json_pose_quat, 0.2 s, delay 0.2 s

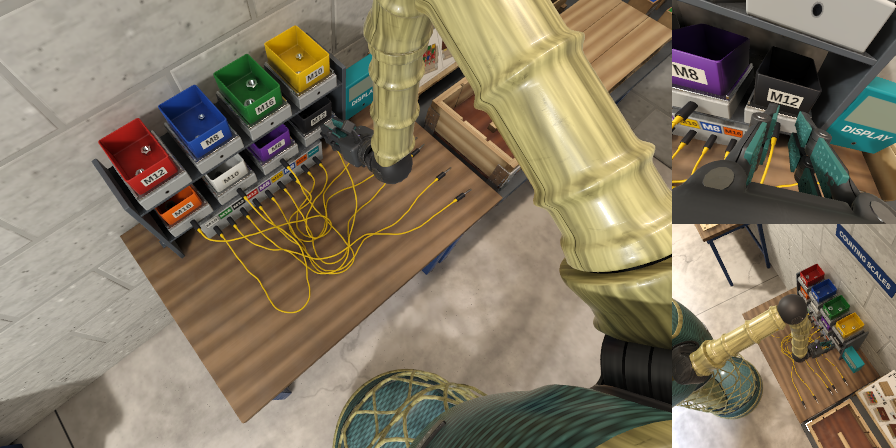R 748 -395 171, 88 -13 -45, -14 -99 0, 25. Camera 306 33 984, 29 -28 -92, -72 -70 -2
{"arm": {"position": [0.748, -0.395, 0.171], "rotation": [0.037, 0.849, -0.062, 0.523], "gripper": 0.025}}

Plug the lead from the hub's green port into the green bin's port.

{"arm": {"position": [0.698, -0.416, 0.185], "rotation": [0.099, 0.834, -0.165, 0.518]}}
